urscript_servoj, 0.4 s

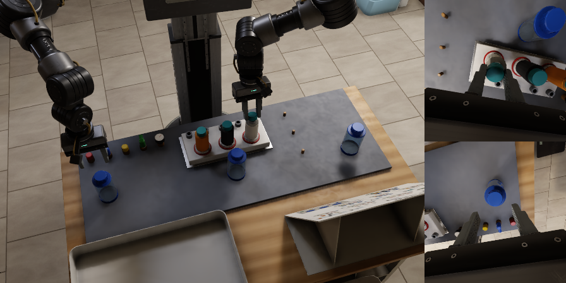R joints 108 37 -126 82 -67 17 -52, 588 -377 209, 0 0 -100, 11 -99 0, 59. L joints 98 12 -115 119 -71 -17 21, 462 112 156, 24 2 -97, 10 -99 0, 31. Torso joints 855. Base. Camera 1305 -131 1200, -59 8 -81, 16 99 -3
servoj([1.8774, 0.6434, -2.1971, 1.4256, -1.1710, 0.3037, -0.9108]) # right
rq_move(119) # right
servoj([1.7175, 0.2080, -2.0041, 2.0780, -1.2359, -0.2936, 0.3731]) # left
rq_move(183) # left
set_torso([0.855])
set_base([0.000, 0.000, 0.0000])

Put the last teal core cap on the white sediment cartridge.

servoj([1.8771, 0.6425, -2.1972, 1.4245, -1.1710, 0.3041, -0.9109]) # right
servoj([1.7113, 0.2148, -2.0062, 2.0577, -1.2290, -0.2950, 0.3472]) # left
rq_move(255) # left
set_base([0.000, 0.000, 0.0001])
